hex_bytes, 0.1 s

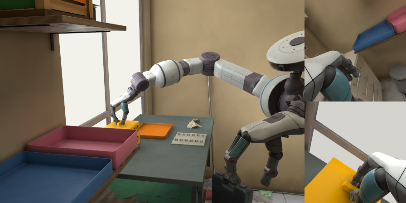R -189 415 1544, 0 100 1, -96 0 26, 9, tips 22 42 153, 30 70 155, 6 71 155. L 221 302 613, -20 98 -4, 96 21 18, 59, tips 21 -18 154, 34 -97 155, 9 -98 155. Base. Camera 574, 0 19 98, 100 2 0

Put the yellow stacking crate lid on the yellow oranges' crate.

800800800800800800EF57FA7C081380182D80D80081A80C8008008008008008007F5800800800800800800800800800800800800
